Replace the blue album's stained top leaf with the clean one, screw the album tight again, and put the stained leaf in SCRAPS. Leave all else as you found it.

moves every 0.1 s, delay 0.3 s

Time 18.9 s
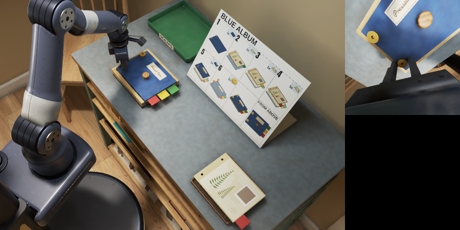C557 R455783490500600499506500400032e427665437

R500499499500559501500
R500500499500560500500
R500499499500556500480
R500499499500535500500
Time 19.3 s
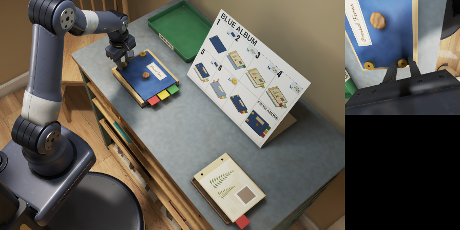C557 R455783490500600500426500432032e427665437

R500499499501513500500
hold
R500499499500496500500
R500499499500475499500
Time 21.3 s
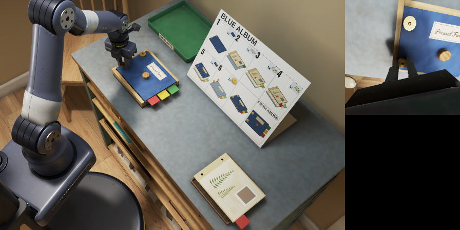C557 R455783490500600500594500466024e427665437

R500499499500440499500
R500499499500440499500
R500499499500441499500
R500499499501441499500
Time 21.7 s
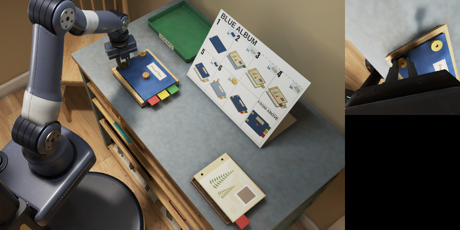C557 R455783490499600500586501552024e427665437

R500499499501440499500
R500499499500441499500
R500499499500445499510
R500499499500465500508
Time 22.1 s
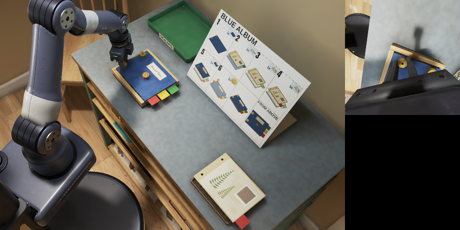C557 R455783490500600500513500599024e427665437

R500500499500487500500
hold
hold
R500499500
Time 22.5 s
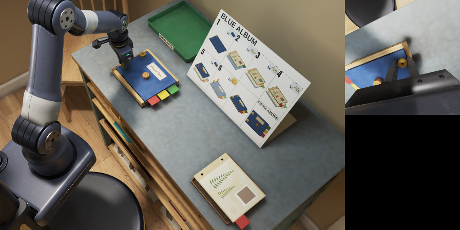C557 R455783490500600500443500582032e427665437

hold
R500499499
hold
R500499499500504500500
R500500499500525500500
R500500499501547500500
R500499499501557500500
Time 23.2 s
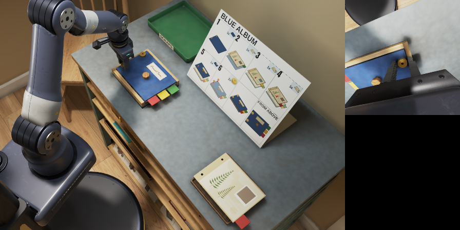C557 R455783490500600500441500581032e427665437

R500499499500559501500
R500500499500559501500
R500500499500560500500
R500499499500559500500
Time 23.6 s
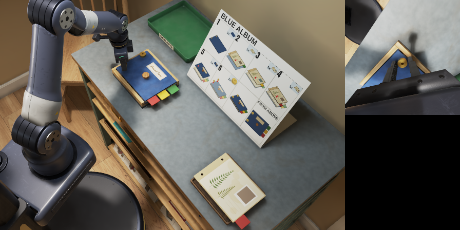C557 R455783490501600500496500600032e427665437

R500499499501559501500
R500499499501559501500
R500499499500560501500
R500500500500559500500
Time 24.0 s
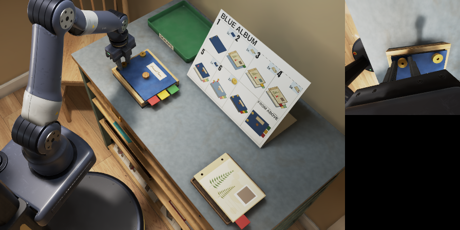C557 R455783490501600500575500566032e427665437

R500500500500560500500
R500499499500559501500
R500499499501560501500
R500500499501559500500
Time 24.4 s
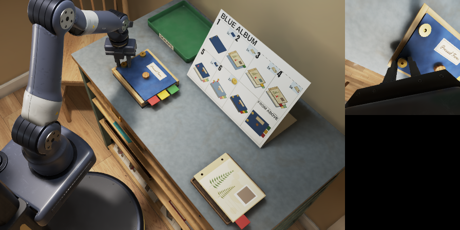C557 R455783490500600500599500483032e427665437

R500499499500559500500
R500499499500560501500
R500500499501560501500
R500500499501559500500
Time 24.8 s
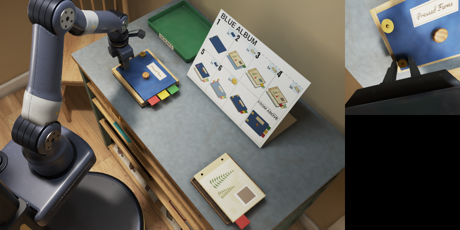C557 R455783490500600500549500413032e427665437

R500499499500559500500
R500499500500560501500
R500499500500560501500
R500499499500559500500
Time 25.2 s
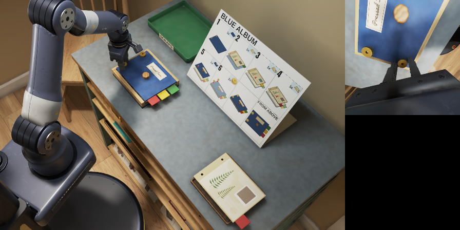C557 R455783490500600500463500407032e427665437

R500500499501554500481
R500500499501535500500
R500499499500513500500
hold
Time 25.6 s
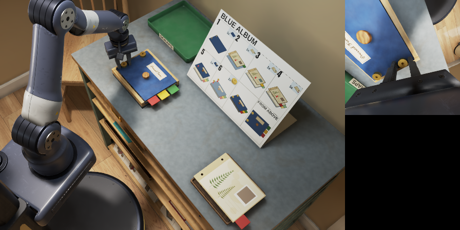C557 R455783490500600500404499471032e427665437

R500499499500496500500
R500499499500475500500
R500499499500452499500
R500499499500442499500
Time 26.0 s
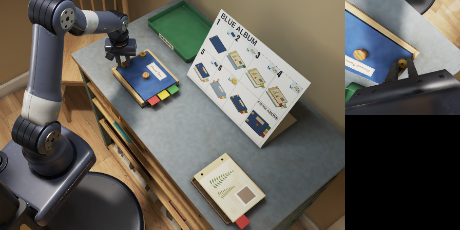C557 R455783490500600500400500502024e427665437

R500499499500441499500
R500499499500441499500
R500499499500440499500
R500499499500440499500
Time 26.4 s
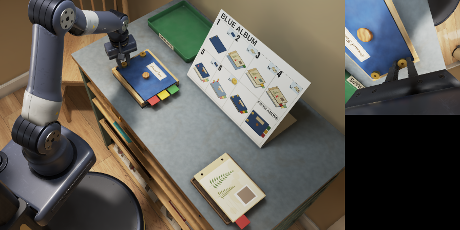C557 R455783490500600500416500446024e427665437

R500499499500441499500
R500499499500441500500
R500499499500440500500
R500499499500440499500
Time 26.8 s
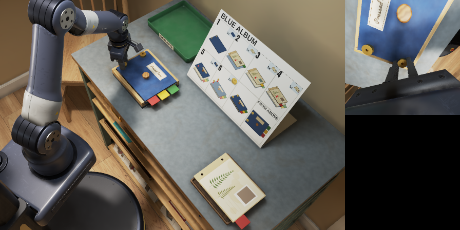C557 R455783490500600500490500401024e427665437

R500499499500441499500
R500499500500440499500
R500499500499441499500
R500499499500440499500
